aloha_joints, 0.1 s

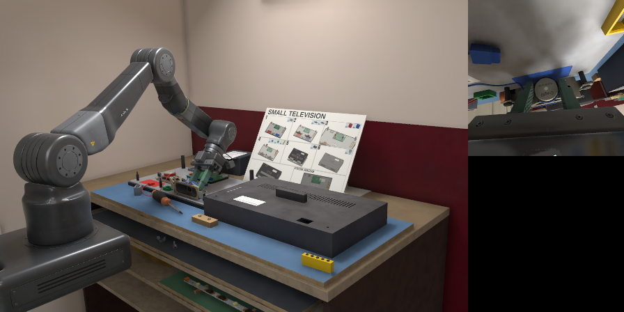R joints -17 71 52 6 103 19, 558 106 55, -71 -10 -70, 0 -99 14, 42. Torso joints 462. Base. Camera -338 -994 482, 68 69 -23, 71 -71 -4
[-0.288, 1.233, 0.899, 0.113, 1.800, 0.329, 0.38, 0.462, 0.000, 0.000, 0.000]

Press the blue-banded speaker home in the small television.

[-0.288, 1.234, 0.899, 0.112, 1.799, 0.329, 0.51, 0.462, 0.000, 0.000, 0.000]
